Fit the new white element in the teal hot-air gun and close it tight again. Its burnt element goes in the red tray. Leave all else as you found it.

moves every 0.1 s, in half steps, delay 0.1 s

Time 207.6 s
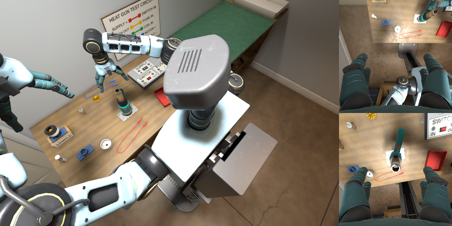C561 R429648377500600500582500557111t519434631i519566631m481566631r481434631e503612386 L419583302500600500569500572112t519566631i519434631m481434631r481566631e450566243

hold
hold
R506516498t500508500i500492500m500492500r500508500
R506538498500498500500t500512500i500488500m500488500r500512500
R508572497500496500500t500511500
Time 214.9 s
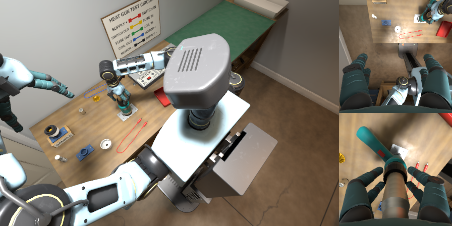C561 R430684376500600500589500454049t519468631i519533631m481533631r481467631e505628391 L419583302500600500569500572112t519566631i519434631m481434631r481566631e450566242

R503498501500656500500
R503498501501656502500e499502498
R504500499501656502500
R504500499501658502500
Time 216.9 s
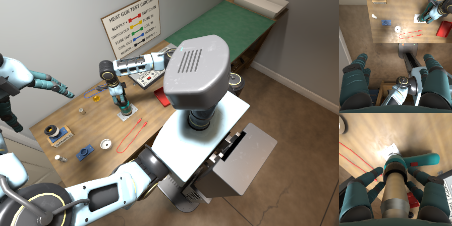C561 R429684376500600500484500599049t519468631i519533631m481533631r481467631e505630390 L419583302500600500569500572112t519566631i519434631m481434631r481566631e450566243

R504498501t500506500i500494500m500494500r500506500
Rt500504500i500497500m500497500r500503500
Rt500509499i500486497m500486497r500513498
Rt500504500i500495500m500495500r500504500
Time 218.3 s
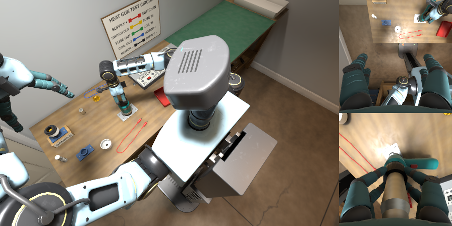C561 R430684376500600501456500590031t520476629i519524631m481523630r481476630e505629390 L419583302500600500569500572112t519566631i519434631m481434631r481566631e450566243

R504498499500344500500
R504498499500344500500
R504498499500344500500
R504498499497344499500e497496497
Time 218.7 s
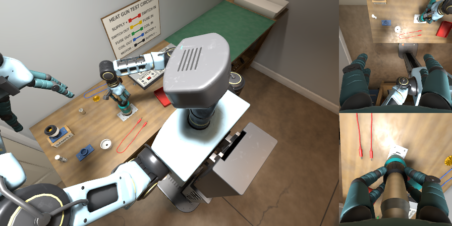C561 R429684376500600501405500530031t520476629i519524631m481523630r481476630e505629391 L419583302500600500569500572112t519566631i519434631m481434631r481566631e450565242

R504498499499344498500
R504498501499344498500
R504498501500344500500
R504498501500344500500e497494499
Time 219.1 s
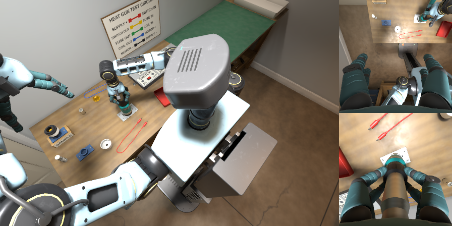C561 R429684376500600500413500450031t520476630i519524631m481523630r481476630e505628391 L419583302500600500569500572112t519566631i519434631m481434631r481566631e450566242

R504498501500344500500
R504498501500344500500
R504498501502344499500
R504498501502344499500
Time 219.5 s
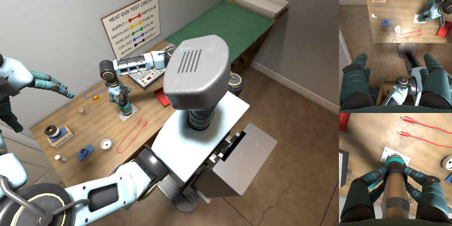C561 R429684376499600500478500402031t520476629i519524631m481523630r481476630e505628391 L419583301500600500569500572112t519566631i519434631m481434631r481566631e450566243

R504498501502344499500e499496496
R504498501502344499500
R504498501500344500500
R504498501500344500500
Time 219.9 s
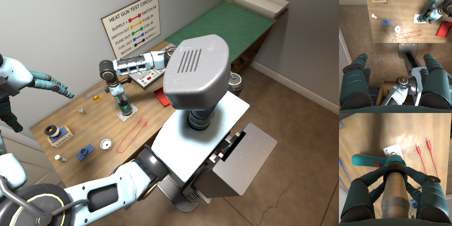C561 R429684376500600500557500418031t520476630i519524631m481523630r481476630e505628391 L419583301500600500569500572112t519566631i519434631m481434631r481566631e450566242

R504498501500350500500t499520493i501466484m501468485r501533485
R503498501500386500500t499507498i500488496m500488496r500512496e499494496
R503498501501428502500t500499500i500501500m500501500r500499500
R503498501501464502500t500497500i500503500m500503500r500497500
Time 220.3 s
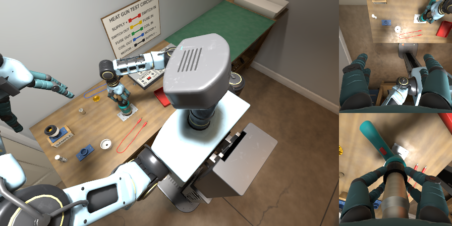C561 R430683376500600499598499483032t520476630i519525631m481523630r481476630e505628391 L419583301500600500569500572112t519566631i519434631m481434631r481566631e450566242

Rt500496500i500504500m500505500r500495500
Rt499494500i500505500m500507500r500494500
Rt499494501i500505500m500508500r500494500
Rt499497501i500503500m500504500r500496500
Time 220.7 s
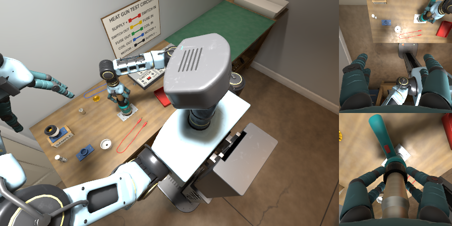C561 R430683376500600500600500498041t520471630i519529631m481528631r481471630e505627391 L419583302500600500569500572112t519566631i519434631m481434631r481566631e450566242

Rr500499500
R504498499500508500500
R504498501500548500500
R504500501500592500500
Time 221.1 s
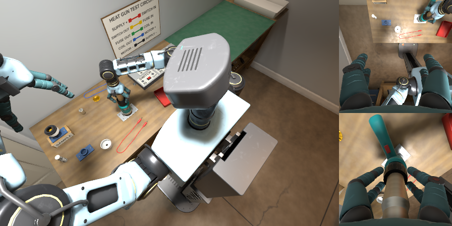C561 R430683376500600500600500498047t519468631i519532631m481532631r481468630e505627391 L419583302500600500569500572112t519566631i519434631m481434631r481566631e450566242

R504500501500630500500
R503500501500648500500e499500498
R502500499500654500500t500499500
R502498499500656500500
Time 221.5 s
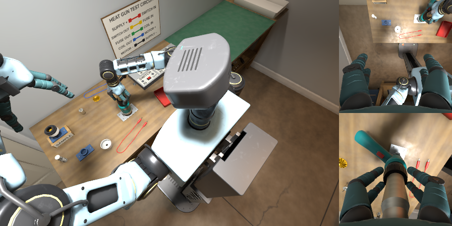C561 R430683376500600500584500445047t519468631i519532631m481532631r481468630e505628391 L419583302500600500569500572112t519566631i519434631m481434631r481566631e450566242

R504498499500656500500
R504498501500656500500e495498498
R504500501500658500500
R503500501500658500500
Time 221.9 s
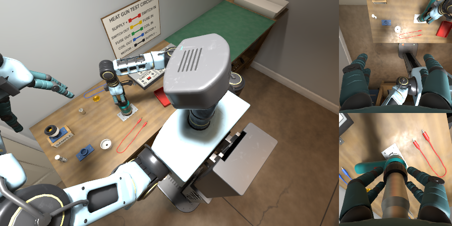C561 R430683376500600500516500401048t519468631i519532631m481532631r481468630e505628391 L419583302500600500569500572112t519566631i519434631m481434631r481566631e450566242

R503500501500658500500
R504500499500656500500
R504498499500656500500e497500497
R504498499500656500500
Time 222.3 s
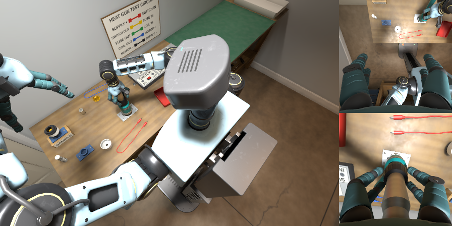C561 R430684376500600500437500422048t519468631i519532631m481532631r481468630e505628391 L419583302500600500569500572112t519566631i519434631m481434631r481566631e450566243

R504498501500658500500
R503500501501658502500
R503500501501658502500e500500500
R504500501501658502500
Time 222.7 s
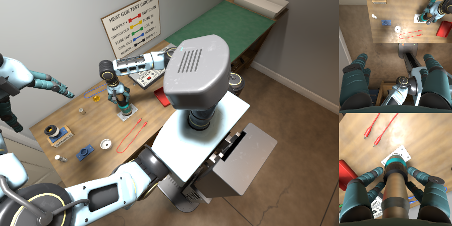C561 R430684376501600500400501494048t519468631i519532631m481532631r481468630e505629391 L419583302500600500569500572112t519566631i519434631m481434631r481566631e450566243

R504498501500658500500
R504498499500656500500
R502498499500656500500
R502500499501650502500e499502498
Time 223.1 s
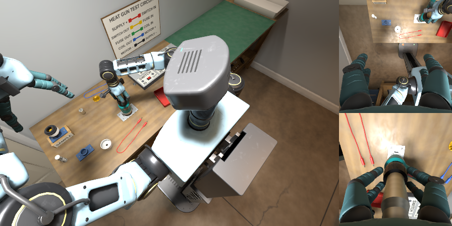C561 R430684376500600500429500570048t519468631i519532631m481532631r481468630e505629391 L419583302500600500569500572112t519566631i519434631m481434631r481566631e450566243

R504500501501612502500
hold
hold
Rt500506500i500494500m500494500r500505500
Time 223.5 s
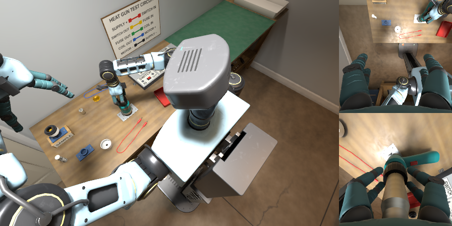C561 R430684376500600500487500599048t519468631i519532631m481532631r481468630e505629391 L419583302500600500569500572112t519566631i519434631m481434631r481566631e450566242

Rt500512500i500489500m500488500r500511500
R502498499t500503500i500498500m500498500r500502500
Rt500507499i500488498m500488498r500512498
Rt500517494i500473490m500474491r500526491
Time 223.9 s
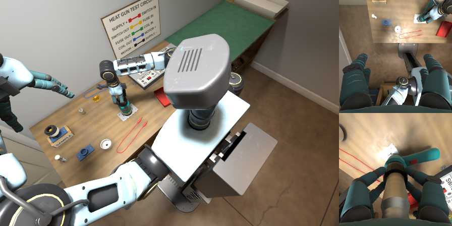C561 R430684376500600500490500600039t519473631i519528631m481527631r481473631e505629391 L419583301500600500569500572112t519566631i519434631m481434631r481566631e450566242

Rt500521492i500468486m500469487r500531487
R502498499500492500500i500470487m500471488r500530488
R502498499500454500500t499519493
R502498499500410500500t499520493i500468486m500470487r500531487
R502498499500372500500t499522491i500464482m500466483r500535483
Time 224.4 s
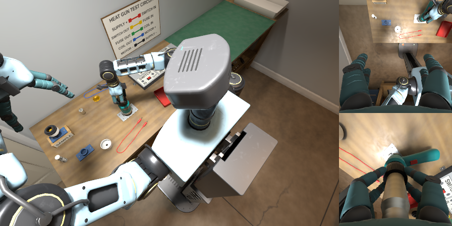C561 R430684376500600500485500599033t519475630i519525630m481524630r481475630e505629391 L419583302500600500569500572112t519566631i519434631m481434631r481566631e450566242

R502498499498354501500t499525489i500461479m500462480r500538480e500492500
R502498499498348501500t499527488i500459477m500461478r500540478
R504498499498346501500t499526489
R504498499500344500500
